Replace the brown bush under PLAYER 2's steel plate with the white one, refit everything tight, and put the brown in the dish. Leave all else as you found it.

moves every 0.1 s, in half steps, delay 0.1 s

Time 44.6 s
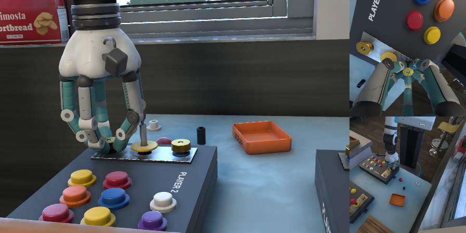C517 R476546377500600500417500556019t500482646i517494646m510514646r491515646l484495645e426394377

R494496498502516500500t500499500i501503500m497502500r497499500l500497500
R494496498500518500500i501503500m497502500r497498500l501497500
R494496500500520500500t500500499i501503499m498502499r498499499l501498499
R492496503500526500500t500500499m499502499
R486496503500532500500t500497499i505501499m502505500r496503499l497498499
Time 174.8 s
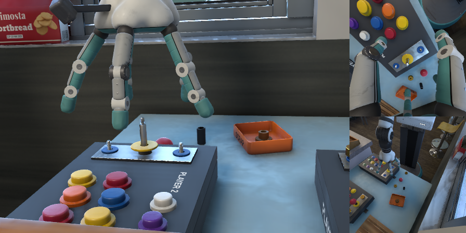C517 R488533375499600497524503597149t500415648i589471645m548566649r452566649l415472649e423392377

hold
Ri499500500
Rt500500501
R500498500502502500500t500509501i496501500m498498500r502498500l502501500
R500494500506504498500t500513501i493502500m496495500r504495500l506502500
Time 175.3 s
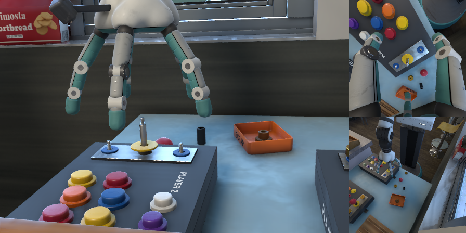C517 R488533375499600497524503597158t500410647i585472647m552572647r447572647l415473647e423392377

R504492504506506498500i491503500m495493500r505493500l509503500
R509492509504512498500t500508499i491503499m495492499r506492499l510503499
R513494515502518500500t500505499i491503499m494492499r506492499l510503499
R520496521500524500500t500505499i491503499m494492499r506492499l509503499
R526496528500530500500t500505500i490503500m494492500r506492500l509503500
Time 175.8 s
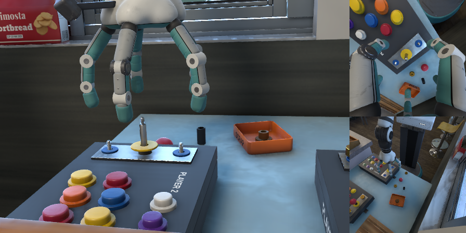C517 R491531378500600500535500594132t500426647i571477647m544560647r456560646l430477646e424392378

R531498534500534500500t500506500i490503500m494491500r506491500l510503500
R535498537500538500500t500507500i489504500m494491500r507491500l511503500
R539500539500542500500t500507500i489504500m493491500r507491500l511503500
R539502541502544500500t500507500i489504500m493491500r507491500l511504500
R537502539502542500500t500508500i489504500m493491500r507491500l511504500
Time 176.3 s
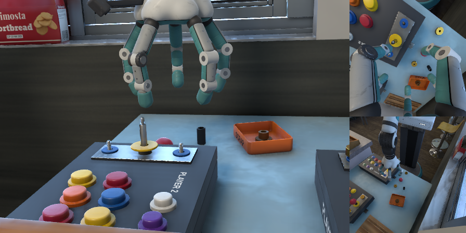C517 R500531387500600500562501579107t500435647i556482646m535549646r465548646l443481646e428396382

R533504534500538498500t500508500i489503500m493490500r507490500l511504500
R526506528500532498500t500508500i489503500m493490500r507490500l511504500
R522508522500526500500t500509500i489503500m493490500r507490500l511503500
R515512515500522500500t500510500i489504500m493491500r507491500l511503500
R509514507502514500500t500511500i489504500m494491500r506491500l511503500
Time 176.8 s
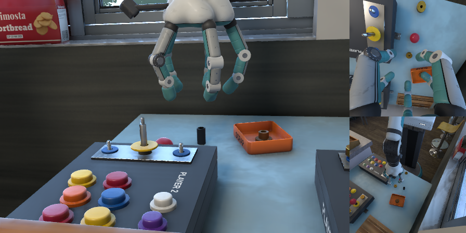C517 R509533396499600500585501553071t500449647i538487646m524533647r477532646l461487646e433403387

R502514502502508498500t500511500i489504500m493491500r506491500l511504500
R498518498t500511500i495502500m497496500r503496500l509503500
R496526498500500500500t500511500i495502500m497496500r503496500l504502500
R498534498t500511500i496501500m498496500r502497500l503501500
R500538498t500503499i495501498m497496498r503496498l504501498
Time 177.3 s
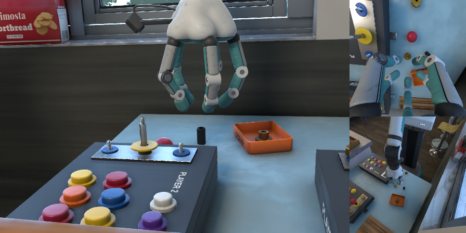C517 R510540397500600500588500548044t500467647i527491647m517524647r483523647l474492647e435406387

R498536498t500512495i481506491m488483491r512484491l519506491
R498530498t500503500i500500501m500499500r501499500l500500501
R498522498t500504499i496501499m497496499r502497499l504501499
R498514498t500513494i485505491m491487491r509487491l515505491
R498506498t500499501i506498502m503505502r496505502l494498502
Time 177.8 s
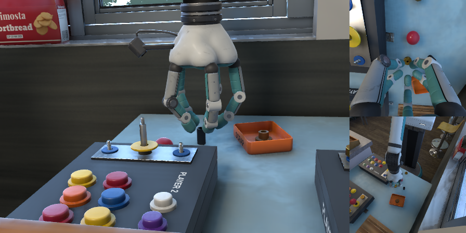C517 R510548397500600500588500548025t500476645i518494644m511515644r489515643l482494644e439412388

Rr494508505
Rm508511506
hold
Rt500499501i502500501
Rr499501500
hold
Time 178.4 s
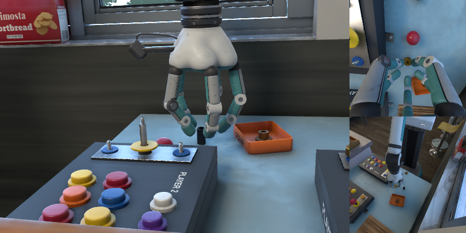C517 R510549397500600500588500548035t500474647i525492647m515521646r485520646l476492646e439413388

hold
R498508498
R498518498
R496534498
R498544498
R496540498
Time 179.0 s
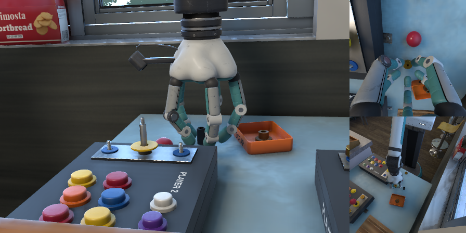C517 R510553397500600500588500548035t500474647i525492647m515521646r485521646l476492646e440415388

R498526498
R498510498
hold
hold
Rt500504500i496501500m498498500r502498500l503501500
Rt500505500i495502500m497496500r503496500l504502500
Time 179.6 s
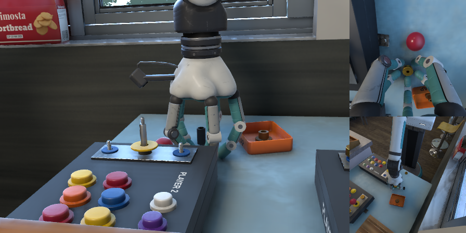C517 R509559397500600500588500548035t500474647i525492647m515521646r485521646l476492646e443420388

Rt500505500i495502500l504502500
Rt500505500i494502500m497496500r503496500l504502500
Rt500505500i494501500m497496500r503496500l504501500
Rt500506500i494502500m497496500r503496500l505501500
Rt500500499i498500499m500500499r500500499l505501500
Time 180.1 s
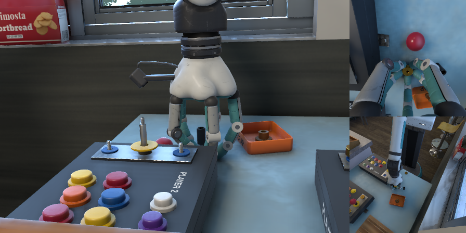C517 R509559397500600500588500548023t500481647i518494647m512516647r488516647l481494647e442420388

Rt500504497i494502496m497495497r503496497l504501497
Rt500508496i490503494m494491495r506492495l508503495
Rt500510495i486504492m492488493r508489493l511504493
R500492498i487504493
R498480498
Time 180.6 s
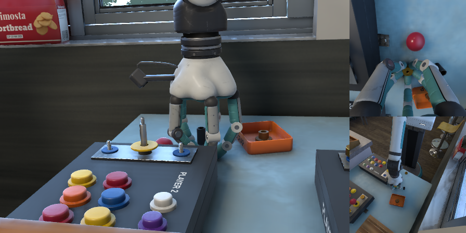C517 R509559397500600500588500548021t500482647i516495647m511515647r489515646l482494646e443420388

R498458496
R496434494500502500500
R492418481500504500500
R487408463500506500500
R479416443500508500500
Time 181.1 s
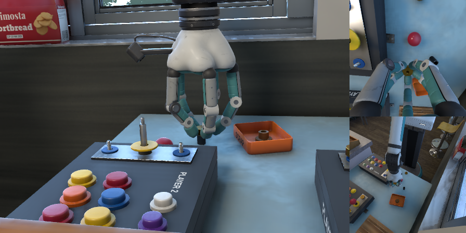C517 R509547395500600500588500547021t500483646i516495647m511515647r489515646l483494646e438411387

R470436424500508500500
R467462412500508500500
R467484414500508500500
R475510434500508502500
R485532461
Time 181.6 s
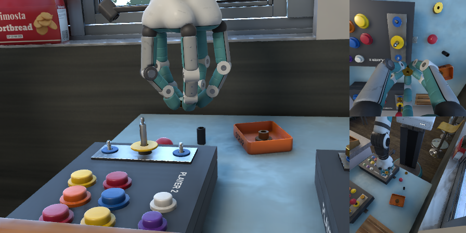C517 R502533376501600500591499540020t500483646i516495647m511515647r489515646l483494646e429398377

R493540483500502500500
R496534494
R498520498i487503493l510505494
R498508498
hold
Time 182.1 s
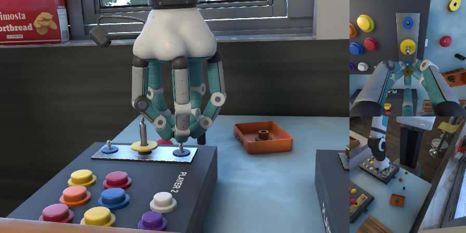C517 R500541371500600501592500538021t500483646i516495647m511515647r489515646l483494646e433402374

hold
R498498500
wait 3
R498504498
R496510498
R496514500
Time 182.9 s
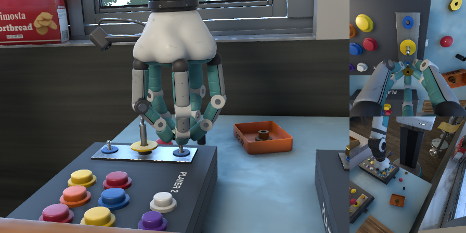C517 R500542371500600500592500538021t500483646i516495647m511515647r489515646l483495646e433402374

R498512500
R500508498
hold
R498500498
hold
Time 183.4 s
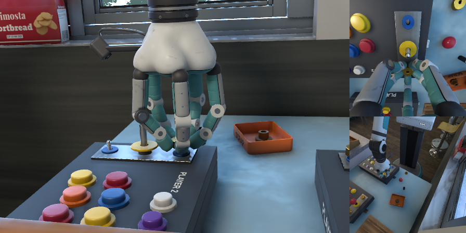C517 R500545371500600501592500538020t500482646i516495647m511515646r489515646l482495646e434404374

Rt500507497i491502495m494492495r505492496l508504496
R500500498498498500500t500502499i497501499m498497499r502497499l503501499
R502500498498496500500t500499500i501500500m501500500r500501500l499500500
R502500498500494500500
R502500498500492500500m500501500r499501500
R504498498500490498500t500499500i500500499m500501500r499501500l499500500
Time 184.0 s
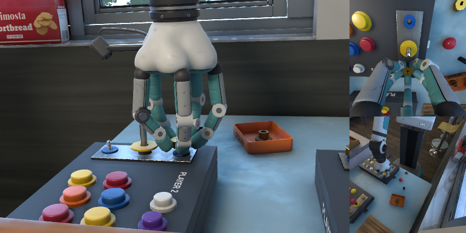C517 R500545371500600500591500541023t500480647i518495647m512516647r489516646l481494646e434404374

R508496497500488498500t500497500i502499500m501503500r498503500l497500500
R518494497500488500500t500493499i508497499m504505499r496505500l492498500
R524496496500488500500t500489499i511497499m506508500r494508500l490497500
R530496496500490500500t500487498i513497498m507509500r493509500l489496500
R528496498t500486498i514496498m507509500r493510500l489496500
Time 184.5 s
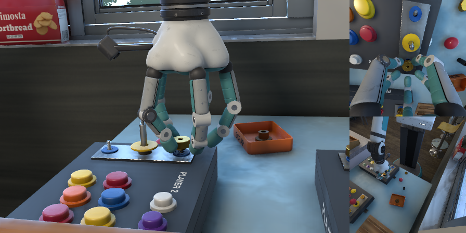C517 R504544371499600500586501551041t500469647i529490647m516522646r484522646l473492646e435406374

R509496511502498498500t500491499i511497498r495506500l493497500
R488498527t500499500i503499500
R487498537t500503501i497501501
R497498540t500506501
R515498539500500500500t500508500i497501501
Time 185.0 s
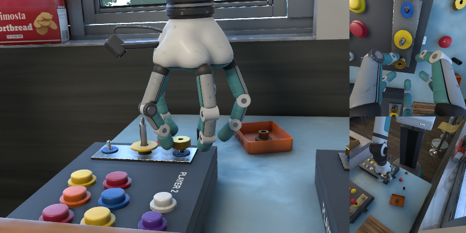C517 R505544376500600500585500552062t500456647i537488646m522530646r478530646l465488646e436406376

R529498532t500510499
R532498503t500511498
R524500474
R509498457t500499500
R497498456t500496501
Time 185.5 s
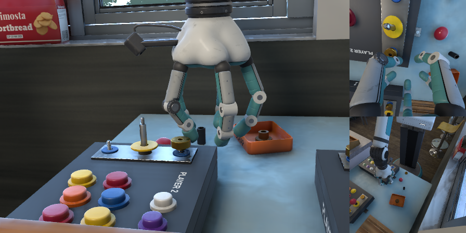C517 R511544378500600500585500552054t500468646i535489647m522530646r478530646l465488646e438410378

R481498459t500494501
R467500468t500491502
R463500495t500490502
R470500522t500492502
R485500539t500496501
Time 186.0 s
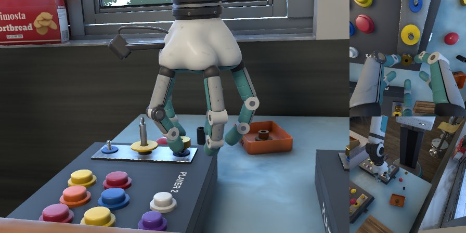C517 R506544372500600500585500552059t500461647i535489647m522530646r478530646l465488646e436407374

R499500542
R515498539t500503500
R526498530t500507499
R530498504t500509498
R526498476t500509498
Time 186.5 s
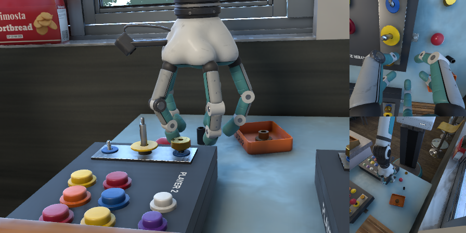C517 R508545381500600500585500552061t500458648i535489647m522530646r478530646l465488646e437408379

R515496457t500505499
R498498452
R480500455
R467500466t500494502
R463500495t500491503
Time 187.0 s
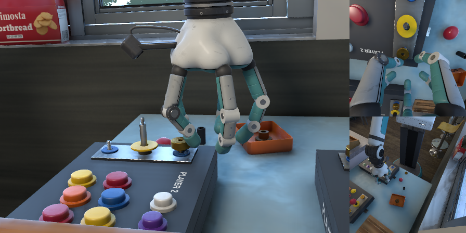C517 R511544373500600500585500552052t500471644i535489647m522530646r478530646l465488646e438409375

R472500522t500491503
R483500539t500494501
R498500544t500499500
R515500541t500503499
R529498532t500506499
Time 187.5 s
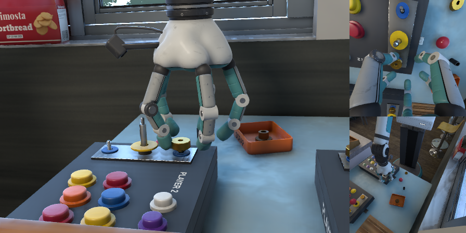C517 R505545378500600500585500552063t500455648i535489647m522530646r478530646l465488646e436407377

R532498503t500509498
R526498476t500508498
R511498457t500505499
R496498454
R481500457
